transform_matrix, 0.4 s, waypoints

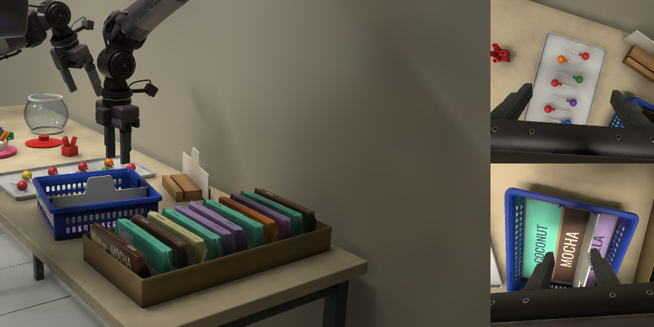R 326 -128 145, 0 0 -100, -11 -99 0, 50. L 450 161 241, 37 -6 -93, -2 -100 6, 110. Base. Camera -587 -1284 564, 73 62 -28, 66 -75 4
right matrix: 0.994 -0.110 -0.001 0.326 -0.110 -0.994 -0.005 -0.128 -0.001 0.005 -1.000 0.145; gripper: 0.050
left matrix: 0.928 -0.015 0.371 0.450 0.009 -0.998 -0.064 0.161 0.371 0.063 -0.926 0.241; gripper: 0.110
base: 0.000 0.000 0.000

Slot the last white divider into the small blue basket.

right matrix: 0.947 0.322 0.003 0.420 0.322 -0.947 0.004 -0.108 0.004 -0.002 -1.000 0.149
left matrix: 0.928 -0.015 0.371 0.450 0.009 -0.998 -0.064 0.161 0.371 0.063 -0.926 0.242
